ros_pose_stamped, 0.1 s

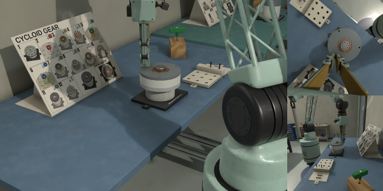R -98 -635 139, 0 0 -100, 64 77 0, 7. Base. Camera 691 471 653, -52 -74 -44, -81 58 -2
pose: {position: {x: -0.0978, y: -0.6349, z: 0.1385}, orientation: {x: 0.337, y: 0.941, z: 0.000, w: 0.001}}
gripper: {position: 0.0069}
base: {forward: 0.0000, left: 0.0000, turn_left: 0.000}

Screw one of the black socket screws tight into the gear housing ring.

pose: {position: {x: -0.0974, y: -0.6352, z: 0.1385}, orientation: {x: 0.490, y: 0.872, z: 0.000, w: 0.000}}
gripper: {position: 0.0000}
base: {forward: 0.0001, left: -0.0001, turn_left: 0.000}
